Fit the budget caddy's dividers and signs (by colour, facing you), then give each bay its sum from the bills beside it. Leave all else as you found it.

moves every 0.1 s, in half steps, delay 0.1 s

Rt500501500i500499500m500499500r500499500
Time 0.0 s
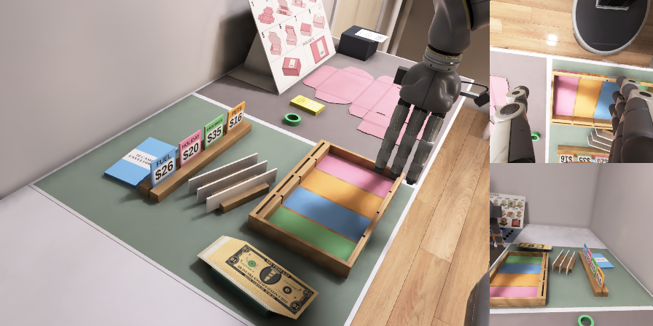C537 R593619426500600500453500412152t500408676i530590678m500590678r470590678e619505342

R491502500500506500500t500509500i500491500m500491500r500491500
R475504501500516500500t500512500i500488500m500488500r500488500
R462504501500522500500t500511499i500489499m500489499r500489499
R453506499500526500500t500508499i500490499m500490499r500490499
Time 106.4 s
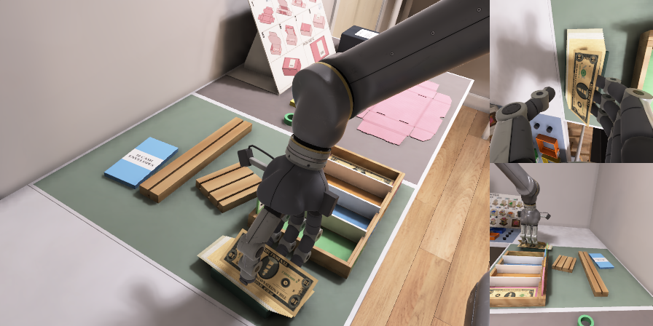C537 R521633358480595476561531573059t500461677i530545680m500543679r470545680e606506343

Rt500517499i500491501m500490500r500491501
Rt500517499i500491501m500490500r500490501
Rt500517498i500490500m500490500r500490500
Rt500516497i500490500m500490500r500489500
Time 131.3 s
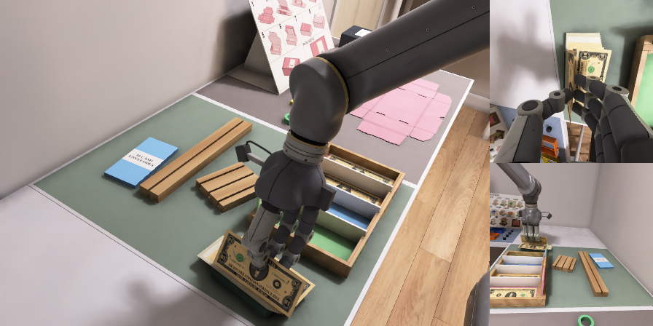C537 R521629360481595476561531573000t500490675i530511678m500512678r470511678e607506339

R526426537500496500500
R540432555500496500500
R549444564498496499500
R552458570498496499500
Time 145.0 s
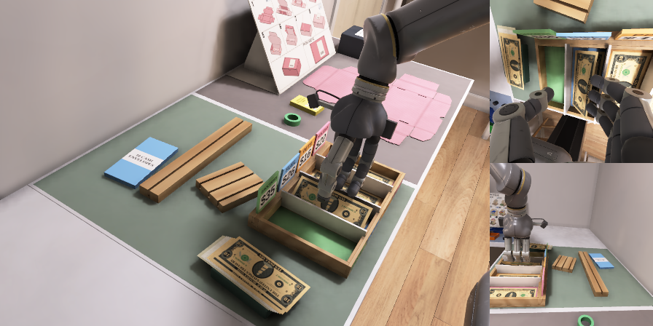C537 R554628403482595473552532579064t500455676i530542678m500542678r470542678e607508351

R449492437497504501500
R440502428497506501500
R437508424496506503500
R437510424496506503500
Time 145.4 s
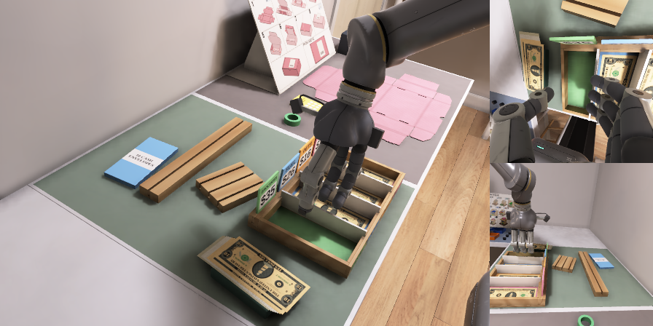C537 R541628388480594472555534576064t500455676i530542678m500542678r470542678e607506346

R439510425496506503500
R439512425498506504500
R439514424498506504500
R439516425496506505500
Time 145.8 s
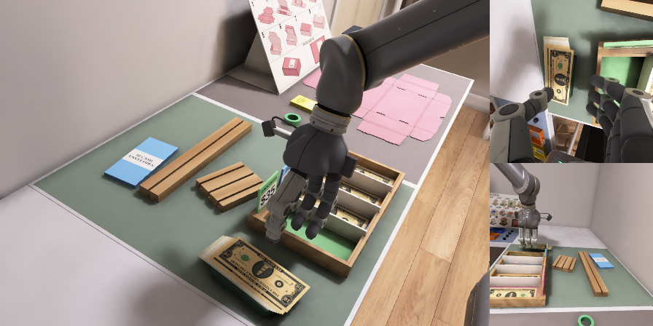C537 R527631371478593471557536573064t500455676i530542678m500542678r470542678e605506343

R442518432496506505500
R456520445
R470520461499502502500
R486512482e494502508
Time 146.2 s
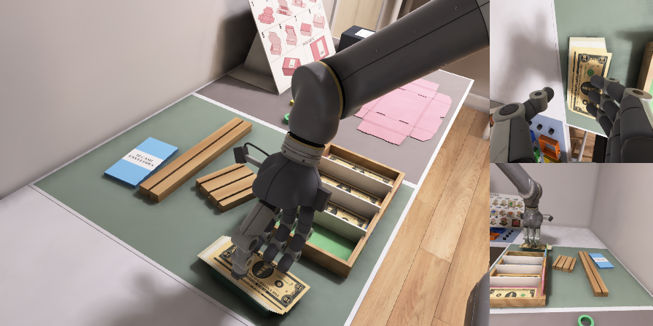C537 R517635358476592470559539571064t500455676i530542678m500542678r470542678e600507343

hold
hold
hold
R498506499
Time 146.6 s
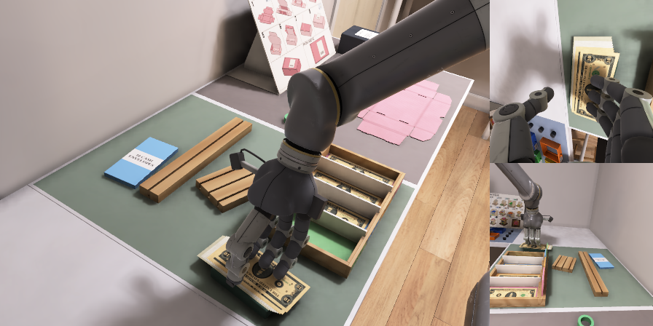C537 R516635358475592470559539571064t500455676i530542678m500542678r470542678e601507344

R498510499
R500508500
hold
R505500507
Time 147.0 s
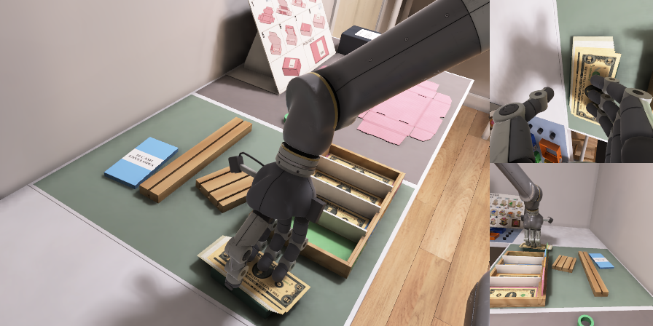C537 R516637358475592470559539571064t500455676i530542678m500542678r470542678e600508345

R508500511
R510500512
R510500512
R508494511
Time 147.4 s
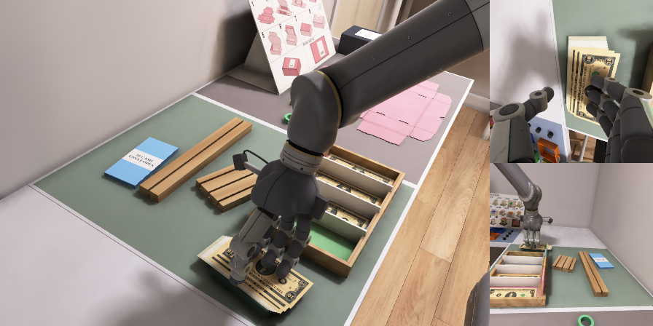C537 R518637360475592470559539571064t500455676i530542678m500542678r470542678e600508345

R504490506
R501492503
hold
hold
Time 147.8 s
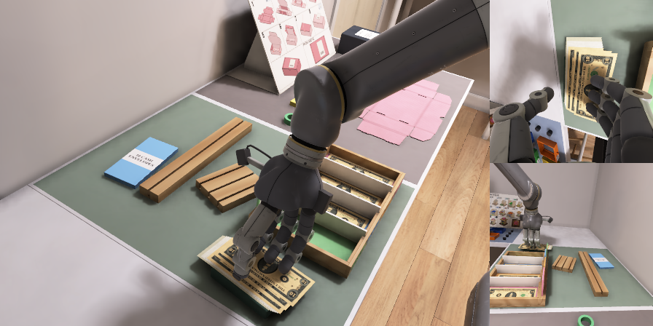C537 R519635361475592470559539571064t500455676i530542678m500542678r470542678e601507345

hold
R506496505504500497500t500492500i500508500m500509500r500509500
R512492512507500495500t500488500i500512500m500512500r500513500
R513496515507500495500
R511506514505500494500
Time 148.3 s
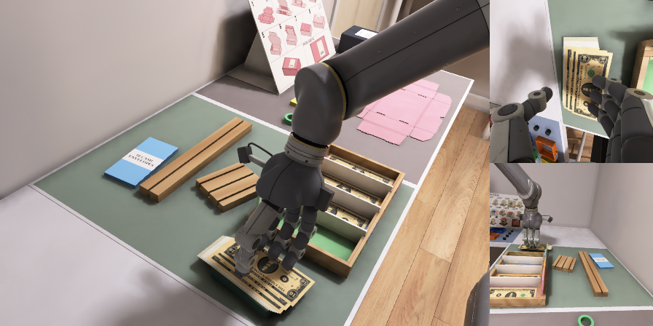C537 R520634363477594473560535572079t500448676i530550678m500550678r470551678e602507343

R511520514505500494500r500502500
R512528512
R508530506503500499500
R502528501
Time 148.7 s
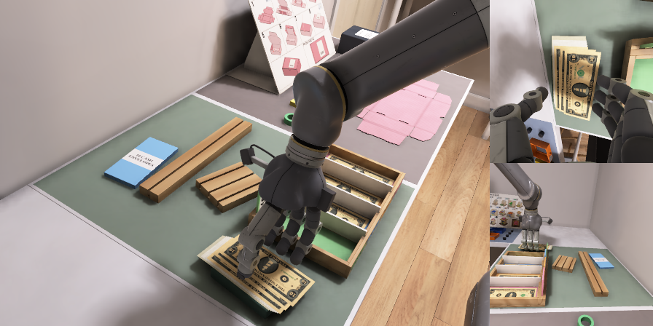C537 R523639366480595476561531573087t500444676i530554678m500554678r470554678e600508345

R491518491
R487506485
R491494487
R496484494
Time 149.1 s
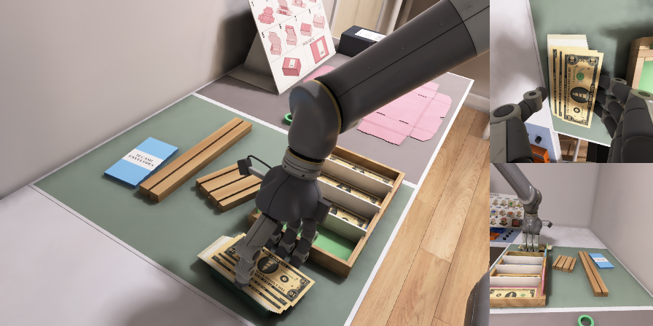C537 R521642364480595476561531573087t500444676i530554678m500554678r470554678e598508346

R495476496
R493472492
R488468488
R487468485
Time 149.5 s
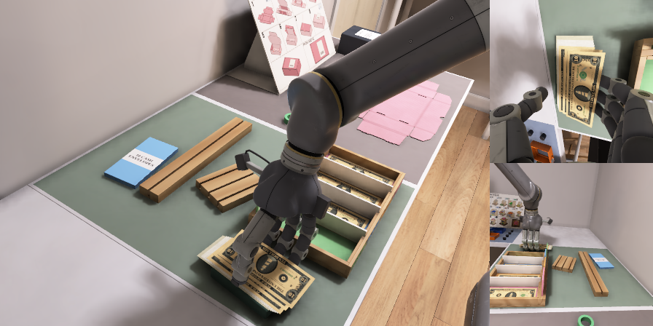C537 R520637362480595477561531573087t500444676i530554678m500554678r470554678e601507343

R492480489
R497492496
hold
hold
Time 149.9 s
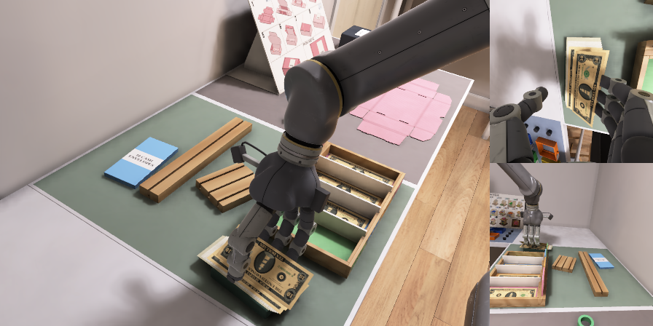C537 R518633360480595477561531573087t500444676i530554678m500554678r470554678e602507342

Rt500514500i500489500m500489500r500488500
Rt500517501i500490501m500490501r500489501
Rt500517502i500493503m500490502r500493503
Rt500515501i500494502m500491501r500493502
Rt500516501i500493502m500490501r500492502
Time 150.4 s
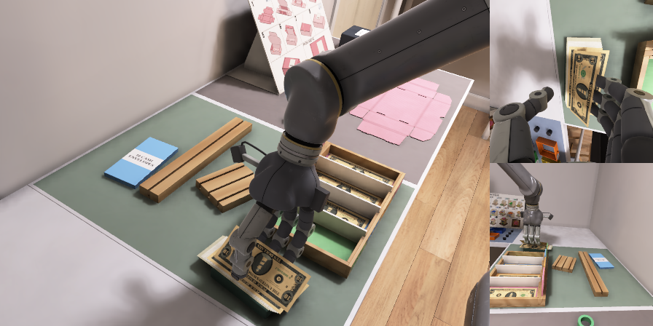C537 R518633360480595476561531573063t500459677i530546680m500544679r470546680e602507342

Rt500517500i500490501m500489500r500489501
Rt500517499i500490501m500489500r500489500
Rt500518497i500490500m500489499r500489499
Rt500517497i500489500m500489499r500488499
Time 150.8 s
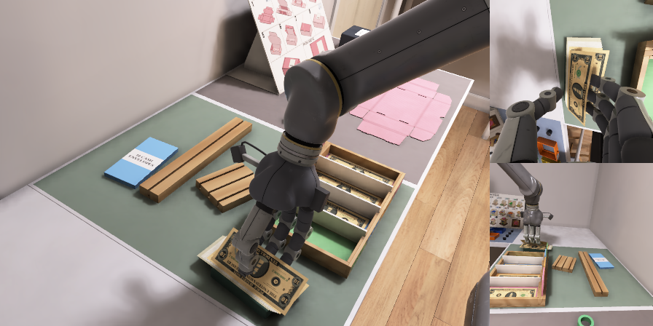C537 R518633360480595476561531573033t500476677i530536681m500532679r470534681e602507342

Ri500489499m500489499r500489499
Ri500489499m500489499r500490499
Rt500504499i500489498m500489498r500489498
Ri500489498m500489498r500490498
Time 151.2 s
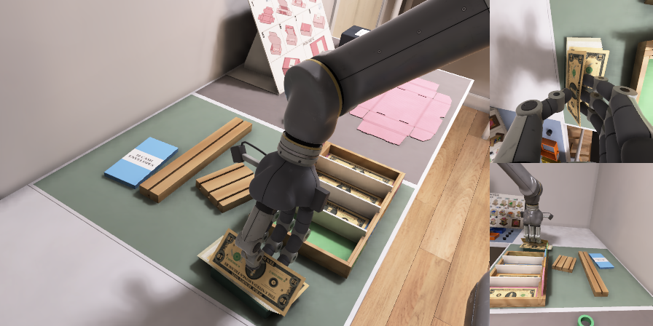C537 R518633360480595476561531573006t500490674i530523680m500519678r470522680e602507342

Ri500489498m500489498r500490499
Rm500491498r500494499
R500494500
R500470500
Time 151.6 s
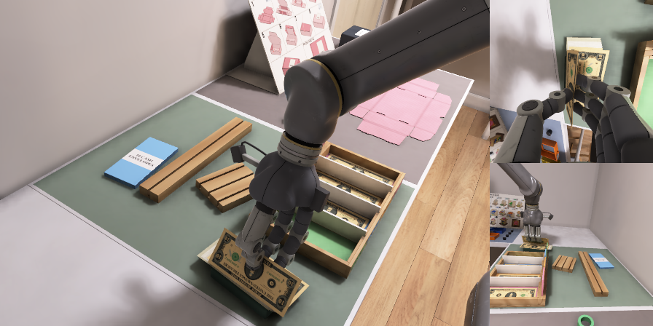C537 R518633360480595476561531573000t500490675i530512678m500512678r470511678e602507342

R503442504500498500500
R514418513500496500500
R524412528498494499500
R541422544498494499500
